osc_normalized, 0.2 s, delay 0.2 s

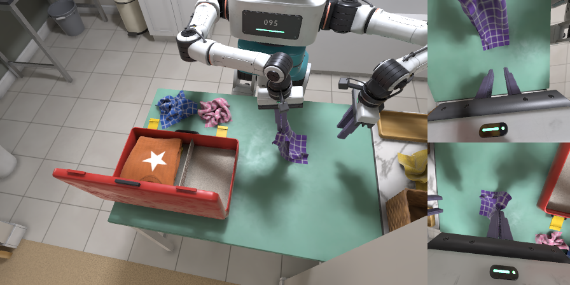R 449 110 155, 2 16 -99, 16 -98 -15, 3. L 417 304 152, 2 -13 -99, -99 -11 0, 30. Base. Camera 979 109 932, -46 -23 -86, -29 95 -9

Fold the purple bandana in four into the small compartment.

[0.023, -0.015, 0.159, 0.013, -0.006, -0.098, 1.00, 0.000, 0.000, 0.000, 0.000, 0.000, 0.000, 0.53, 0.000, 0.000, 0.000]
